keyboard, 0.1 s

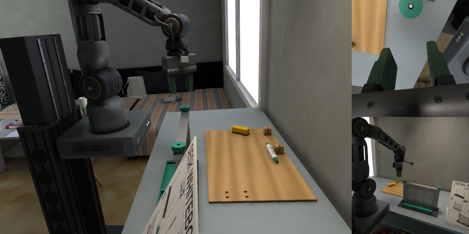R 0 188 821, 0 100 -1, -94 -1 -34, 44. Base. Camera 446, -3 33 94, 100 9 0

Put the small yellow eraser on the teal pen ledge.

> d17 f1 w15 q2
